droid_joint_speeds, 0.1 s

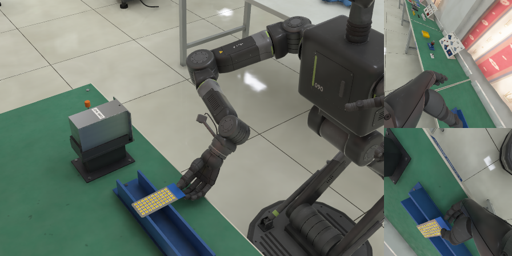R joints 79 22 -92 100 -152 76 65, 592 -23 63, 95 26 -15, -8 -26 -96, 21, tips 15 29 124, 21 64 125, 4 64 126, -12 66 121, -28 67 110. L joints 30 107 29 144 -96 92 -17, 354 328 412, 87 -31 -39, -21 -94 28, 96, tips 15 12 123, 21 -106 124, 4 -106 125, -13 -107 122, -28 -104 102. Torso joints 234. Base. Camera 1014 759 963, -40 -68 -61, -86 51 0

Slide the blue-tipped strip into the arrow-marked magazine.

[0.00, -0.03, 0.01, -0.12, 0.02, -0.07, -0.05, 0.87, 0.000, 0.012, 0.000, 0.000, -0.016, 0.000, 0.000, -0.017, 0.000, 0.000, -0.013, 0.000, -0.001, -0.019, 0.000, 0.00, 0.00, 0.00, 0.00, 0.00, 0.00, 0.00, 0.00, 0.000, 0.000, 0.000, 0.000, 0.000, 0.000, 0.000, 0.000, 0.000, 0.000, 0.000, 0.000, 0.000, 0.000, 0.000, 0.000, 0.000, 0.000, 0.00]
